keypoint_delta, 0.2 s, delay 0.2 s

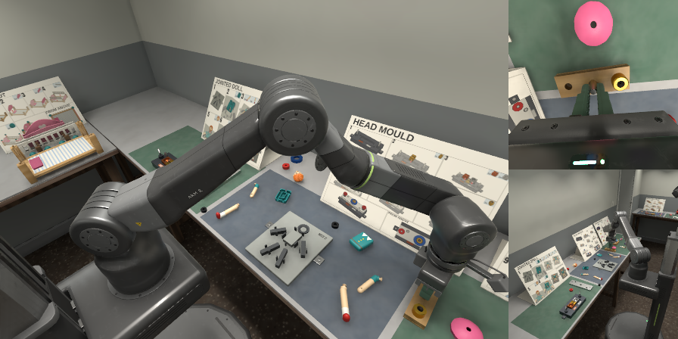R 328 640 331, -1 100 0, -73 0 -68, 11. Base. Camera 687, -7 60 79, 99 11 0

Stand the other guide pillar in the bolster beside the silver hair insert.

R496485501494500492510501508
